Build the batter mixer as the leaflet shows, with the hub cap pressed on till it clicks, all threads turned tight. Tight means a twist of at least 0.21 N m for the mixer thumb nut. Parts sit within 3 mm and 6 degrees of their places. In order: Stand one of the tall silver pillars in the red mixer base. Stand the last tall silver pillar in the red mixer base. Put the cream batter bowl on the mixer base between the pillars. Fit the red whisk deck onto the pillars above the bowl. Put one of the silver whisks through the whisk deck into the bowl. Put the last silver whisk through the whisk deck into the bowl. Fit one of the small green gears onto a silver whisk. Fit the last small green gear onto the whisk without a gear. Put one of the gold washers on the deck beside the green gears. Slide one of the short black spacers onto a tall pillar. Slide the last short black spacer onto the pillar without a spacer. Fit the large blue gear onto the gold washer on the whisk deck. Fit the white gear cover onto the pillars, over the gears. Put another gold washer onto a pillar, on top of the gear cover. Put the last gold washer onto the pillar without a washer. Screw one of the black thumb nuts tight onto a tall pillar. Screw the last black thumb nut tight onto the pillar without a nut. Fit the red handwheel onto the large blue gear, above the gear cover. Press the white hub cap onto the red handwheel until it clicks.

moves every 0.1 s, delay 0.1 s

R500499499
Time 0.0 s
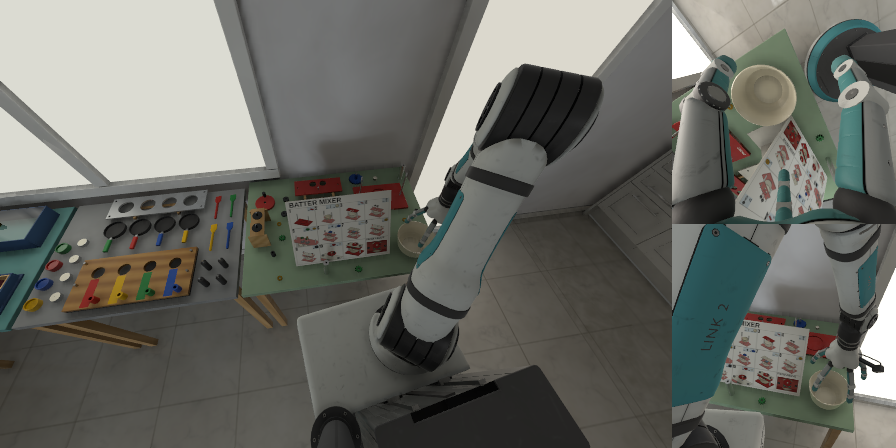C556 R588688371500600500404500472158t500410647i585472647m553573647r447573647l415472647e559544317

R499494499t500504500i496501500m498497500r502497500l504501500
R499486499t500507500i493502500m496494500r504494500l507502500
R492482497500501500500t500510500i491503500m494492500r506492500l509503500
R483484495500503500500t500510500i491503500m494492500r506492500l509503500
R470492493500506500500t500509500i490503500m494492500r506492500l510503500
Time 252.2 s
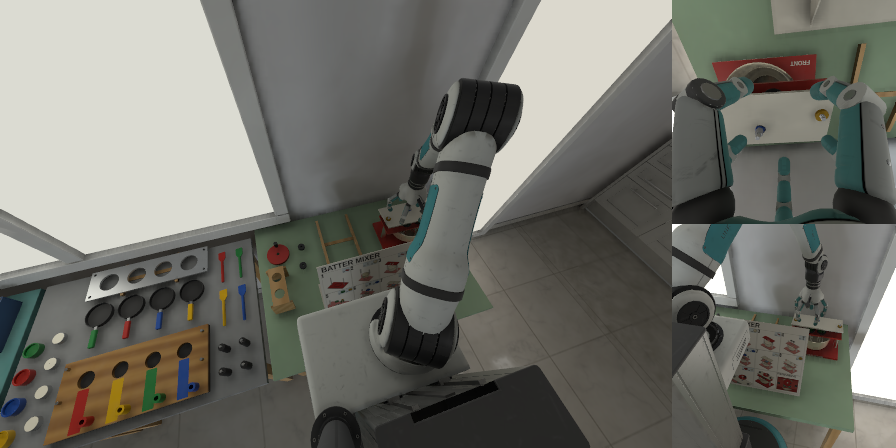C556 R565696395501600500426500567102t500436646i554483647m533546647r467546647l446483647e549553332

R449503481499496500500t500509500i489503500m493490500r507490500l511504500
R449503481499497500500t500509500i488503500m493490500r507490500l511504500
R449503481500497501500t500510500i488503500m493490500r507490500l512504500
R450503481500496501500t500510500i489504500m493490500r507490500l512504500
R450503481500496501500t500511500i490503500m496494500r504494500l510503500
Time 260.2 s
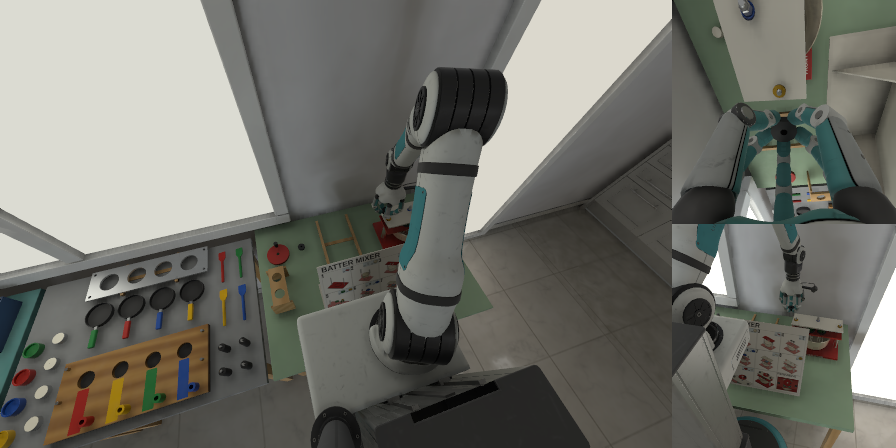C556 R552690394500600500432500427025t500479646i520494646m512516647r488515646l480494647e543550329

R513511504
R505513501501498499500
R501508499
Rm489488492r510489493l517504492
R500500499500500500500
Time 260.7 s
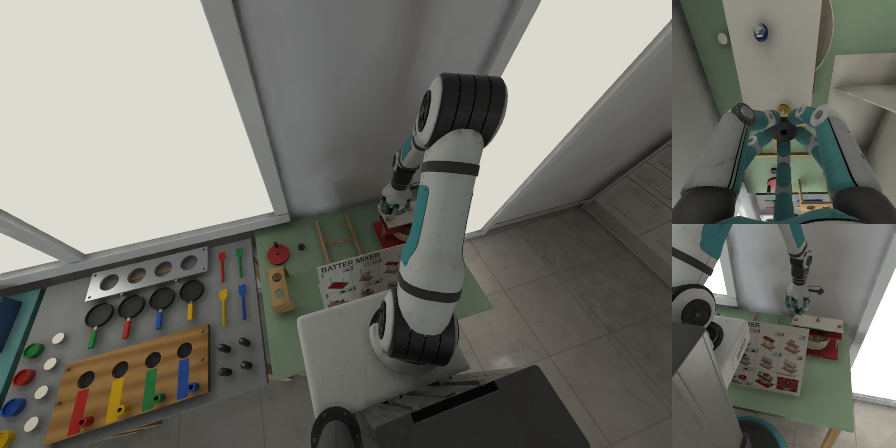C556 R555695395501600500436501423025t500479646i520494646m512516647r488515646l480494647e545552332

hold
hold
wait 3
R499499498
hold
R500499499
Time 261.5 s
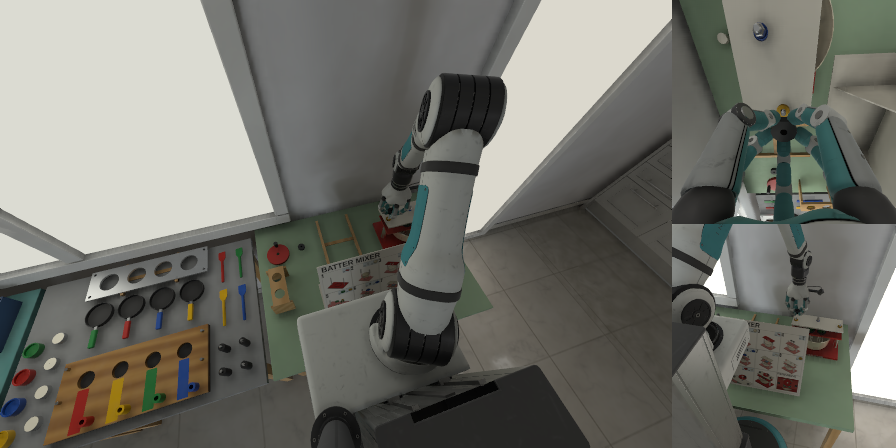C556 R555695395500600500436500423025t500479646i520494646m512516647r488516647l480493647e545553332

hold
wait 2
R500501499
R500504499
R500505499
R501505500
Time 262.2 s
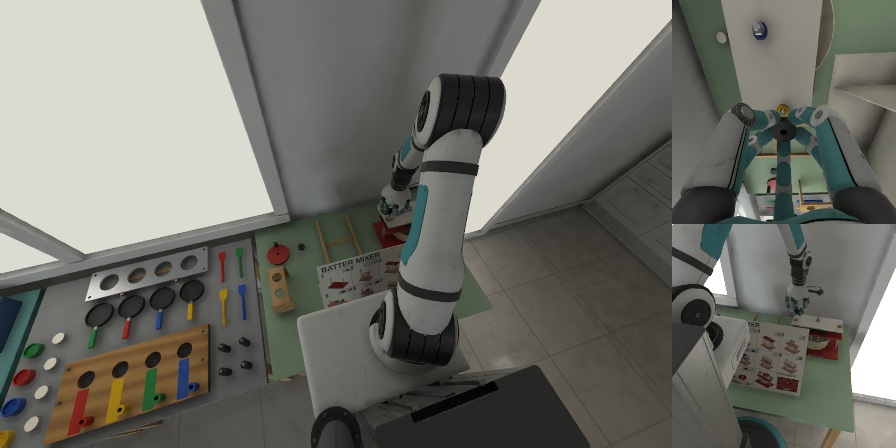C556 R555696395500600500436500423025t500479646i520494646m512516647r488516647l480493647e545553333

R501505500
R501505499
R500505499
R500505499
R500505499
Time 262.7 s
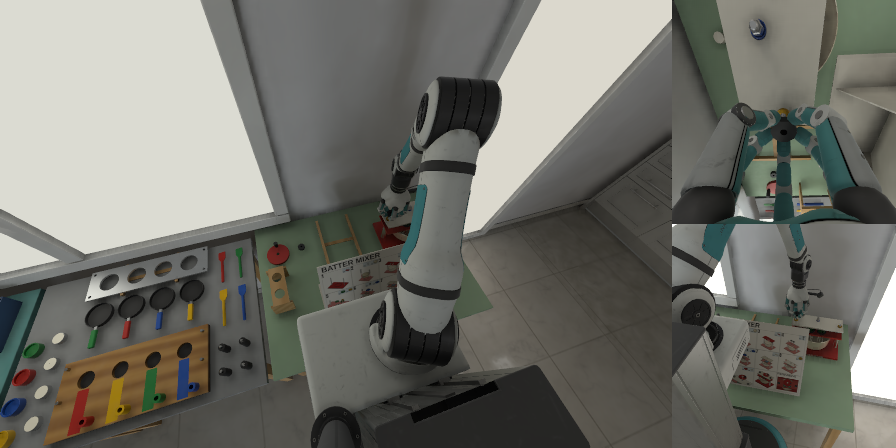C556 R555699395500600500436500423025t500479646i520494646m512516647r488516647l480493647e545555335

R500504499
R500504499i484502492r510489492l517504490
R500505499
R501505499
R501505499
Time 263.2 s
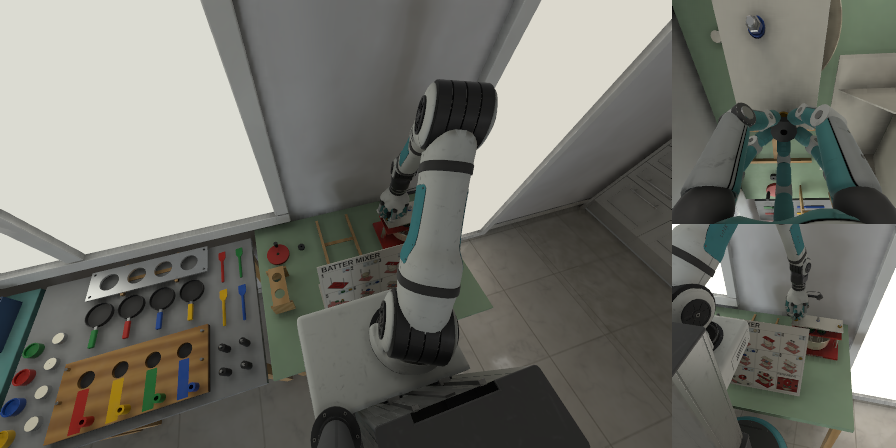C556 R555702395500600500436500423025t500479646i520493646m512516647r488515646l480493647e546557336

R500505499
R500505499
R500505499
R500499499
hold
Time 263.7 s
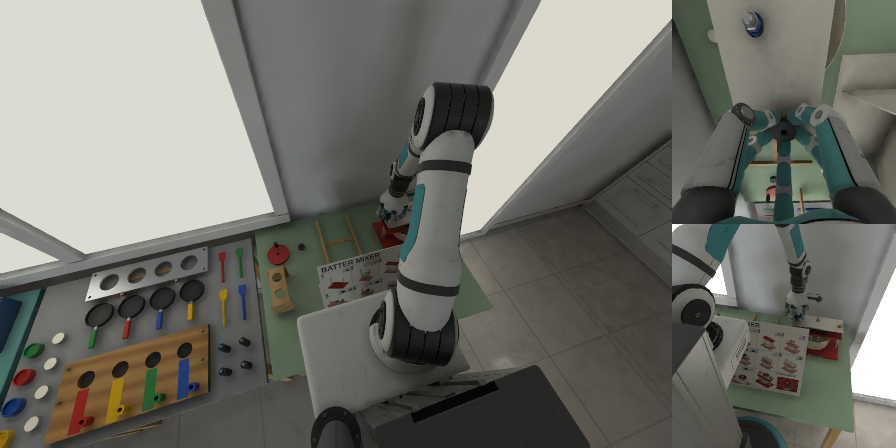C556 R555704396501600500436501423024t500479646i520493646m512516647r489515646l480493646e546558337

hold
R501499499
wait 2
R501499499500506500500
R501499499500515500500
R501499499500531500500i485503493m490489493r509489493l516503492
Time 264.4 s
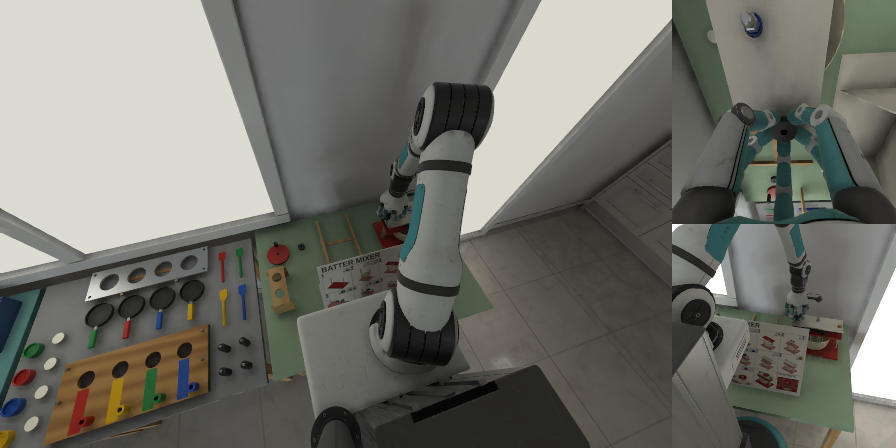C556 R555704395501600500431500428025t500479646i520493646m512516647r489516646l480493646e546558337

R501499499500545500500
R501499498500552500500
R500499498500553500500
R500499498500553500500
R500499498500553500500
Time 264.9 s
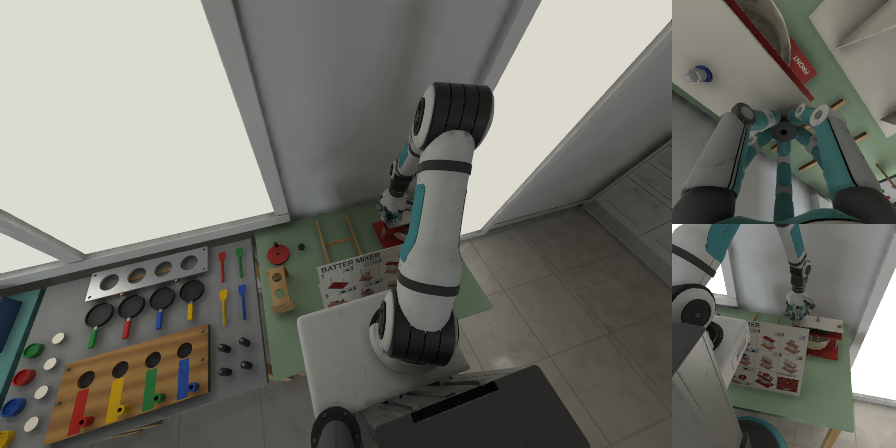C556 R555704395500600500400500503025t500479646i520493647m512516647r488516646l480493647e546558337

R500499498500553500500
R500499498500552500500
R500499498500552500500
R500499498500553500500
R499499498500553500500i486503493r508490493l516503492
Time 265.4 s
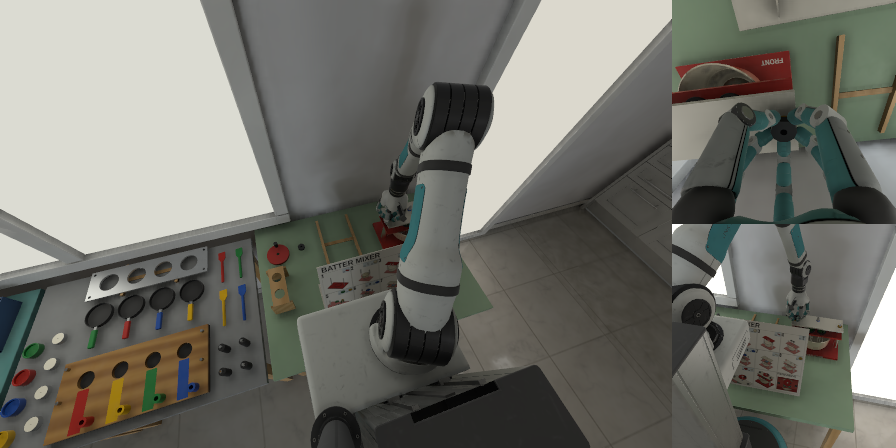C556 R555704395500600500446500584025t500479646i520493647m512516647r488516647l480493647e546558337

R499499498500553500500
R499499498500553501500
R499499498500553501500
R499499498500553500500
R499499498500553500500
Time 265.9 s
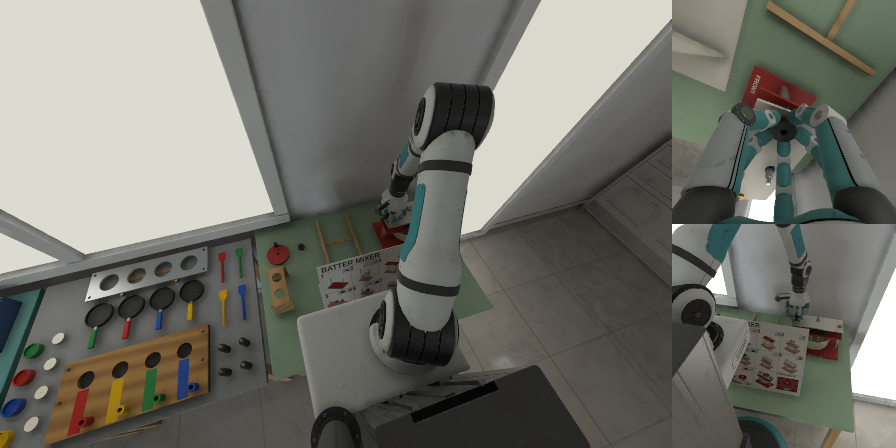C556 R555704395500600500539500592025t500479646i520493647m512516647r488516646l480493647e546558337

R499499498500553500500
R499499499500553500500
R498499499500553500500
R499499499500553500500
R499499499500552500500
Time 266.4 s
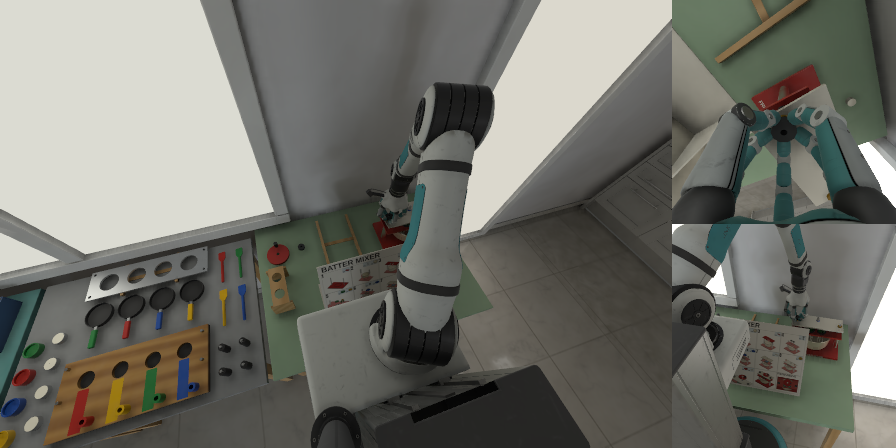C556 R555704395500600500598500519025t500479646i520494647m512516647r488516646l480493647e546558337

R499499499500552500500
R499499499501553500500
R499499499501553500500
R499499500500553500500
R499499500500553500500
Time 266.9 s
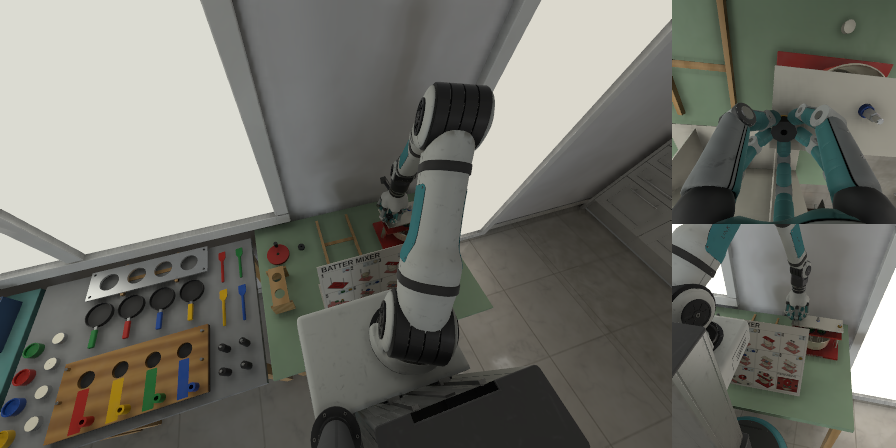C556 R555704395500600500572500430025t500479646i520494647m512516647r488516646l480493647e546558337

R500499500500553500500
R500499499501549500500
R500499499501531500500
R500499500500512500500
hold
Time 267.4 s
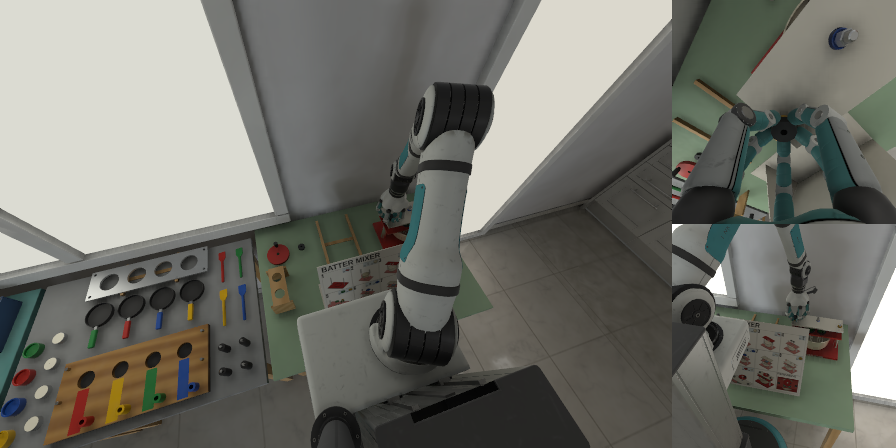C556 R555704395500600501504501400025t500479646i520494647m512516647r488516646l480493647e546558337

hold
Rt500507497i489501495m492492495r506492496l512503495
R500499499500498500500t500502499i496501499m497497499r502497499l504501499
Rt500499500i501500500m501500500r500501500l499500500
R500499499500496500500
R500499499501490500500m500500499r500501499
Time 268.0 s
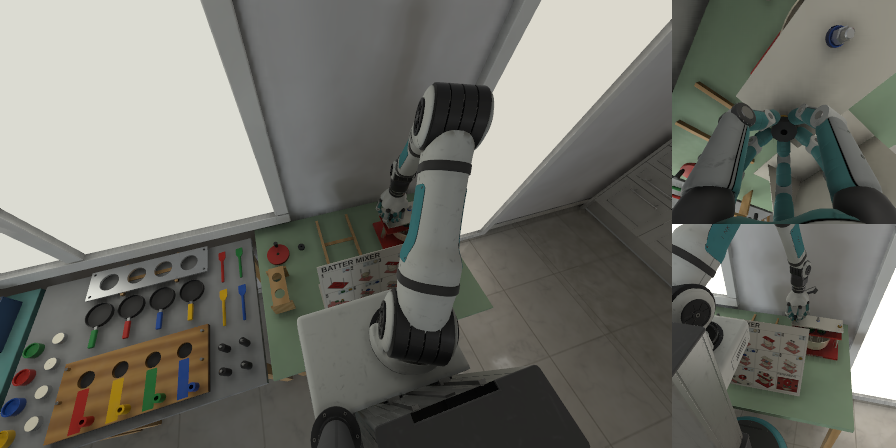C556 R555704395500600500505500400028t500478646i522494647m513517648r487517647l479493647e546558337

R500499499501481500500t500499499i500499499m500501499r500501499l499500499
R500499499500466500500t500497500i502498500m502502500r499502500l497499500
R500499499499453500500t500496500i503497500m503503500r498503500
R500499499500447500500i503498500m502502500r498503500
R501499499500445500500t500499500i502499500m501502500l498499500
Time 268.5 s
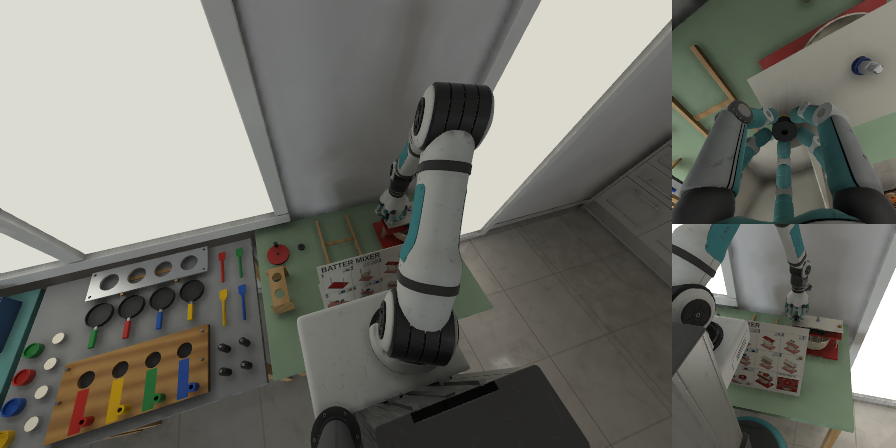C556 R555704395500600500559500419034t500474646i524492647m515520647r486520647l476492647e546558337

R501499499500445500500
R500500499500445500500
R500500499500445500500
R500499499500445500500
R501499499500446500500
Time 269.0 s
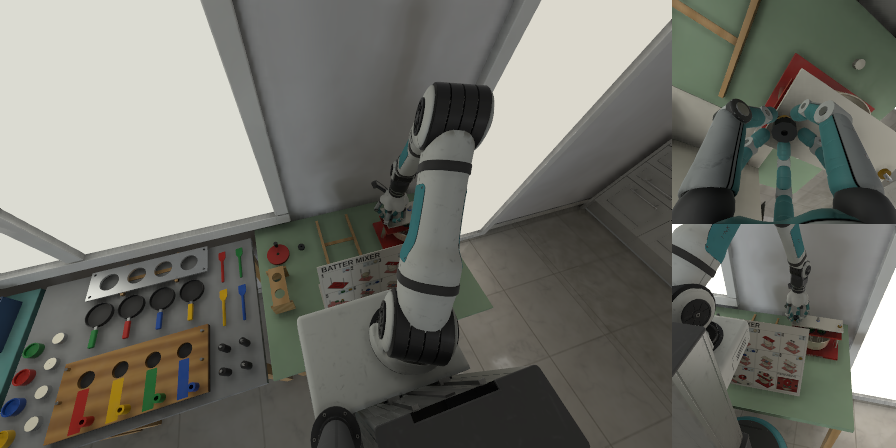C556 R555704395500600500600500507037t500474646i526491647m516521647r484521647l475492647e546558337

R501499499500446500500
R500499499500445500500
R500499499500445500500
R500499499500445500500
R500499499500445500500
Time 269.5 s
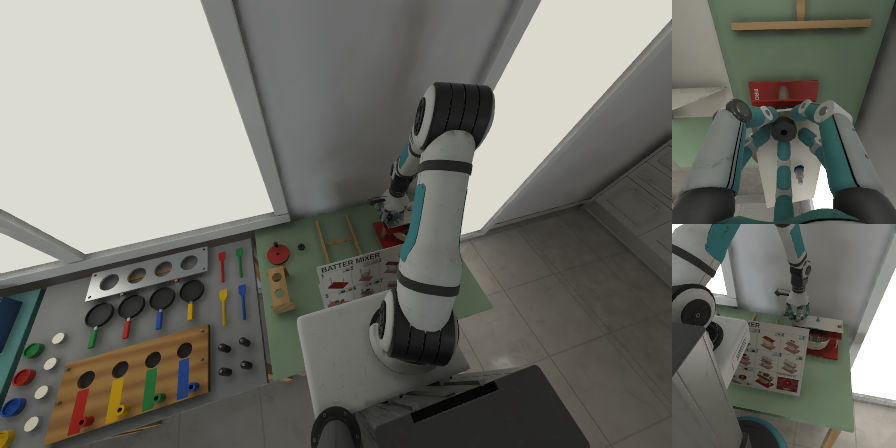C556 R555704395500600500548500588037t500474646i526491647m516521647r484521647l474492647e546558337

R500499499500445499500
R500499499500446499500
R500499499500446500500
R500499499500445500500
R501500499500445500500
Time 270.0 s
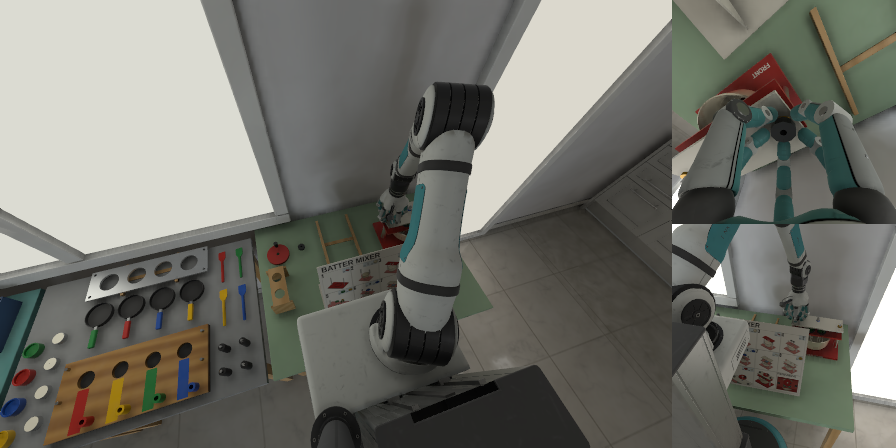C556 R555704395500600500451500587037t500474646i526491647m516521647r484521647l474492647e546558337

R500500499500445500500
R500499499500445500500
R500499499500445500500
R500499499500446500500
R500499499500446499500
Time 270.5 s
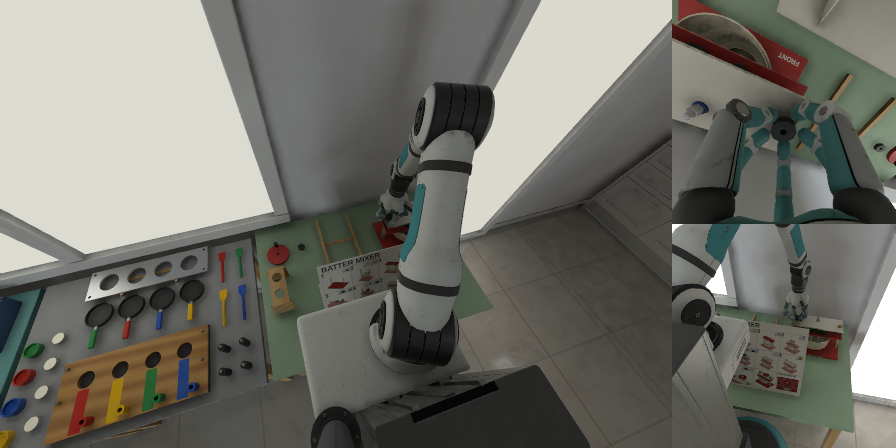C556 R555704395500600500400500505037t500474646i526491647m516521647r484521647l474492647e546558337

R500499499501445499500
R500499499500445500500
R501499499500445500500
R501499499500448500500
R501499499500462500500
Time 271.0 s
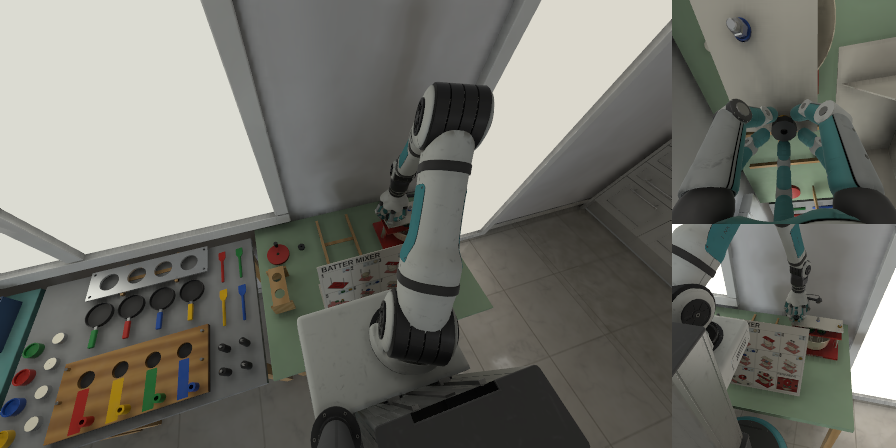C556 R555704395500600500442500419037t500474646i526491647m516521647r484521647l474492647e546558337

R500499499500478500500
R500499499500491500500
hold
hold
R500499499500501500500i498501500m498498500r501499500l502501500
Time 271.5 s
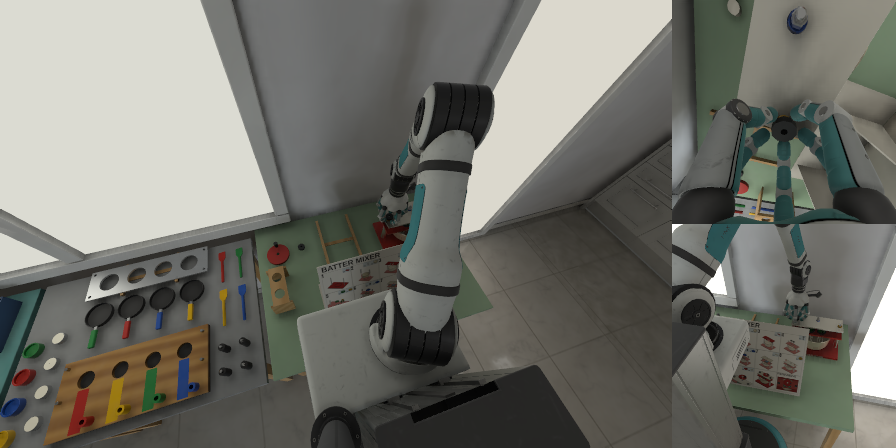C556 R555704395500600500468500405037t500474646i526491647m516521647r484521647l474492647e546558337

R500499499500506500500t500504501i495502500m496495500r503496500l505502500
R500499499500524500500i495502500l505502500
R501499499500542500500t500504500i494502499m496495499r503496500l506502499
R501499499500551500500t500506500i499501500m497496499r503496500l505502500
R500499499500553500500t500503498i495502498m496496497r502497498l504501498
